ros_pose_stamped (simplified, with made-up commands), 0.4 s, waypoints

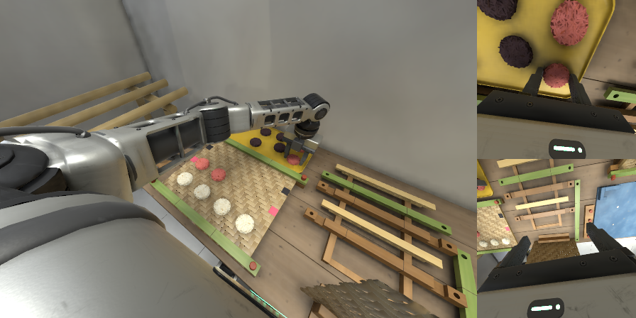R 383 -265 1097, 0 0 -100, 0 -100 0, 110. L 553 69 778, 0 0 -100, -10 -99 0, 50. Base. Head 31 49. Camera 107 41 1222, 57 34 -75, 52 -85 0
right_pose: {position: {x: 0.3832, y: -0.2645, z: 1.0968}, orientation: {x: -1.000, y: 0.001, z: 0.000, w: 0.000}}
right_gripper: {position: 0.1100}
left_pose: {position: {x: 0.5532, y: 0.0686, z: 0.7779}, orientation: {x: 0.999, y: -0.051, z: -0.001, w: 0.000}}
left_gripper: {position: 0.0501}
base: {forward: 0.0000, left: 0.0000, turn_left: 0.000}
head: {pan: 0.546, tilt: 0.847}

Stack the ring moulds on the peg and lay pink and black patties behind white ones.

right_pose: {position: {x: 0.3834, y: -0.2648, z: 1.0975}, orientation: {x: -1.000, y: 0.001, z: 0.000, w: 0.000}}
left_pose: {position: {x: 0.5532, y: 0.0685, z: 0.7779}, orientation: {x: 0.999, y: -0.050, z: -0.001, w: 0.001}}
left_gripper: {position: 0.0453}
base: {forward: 0.0002, left: -0.0001, turn_left: 0.000}
head: {pan: 0.544, tilt: 0.846}
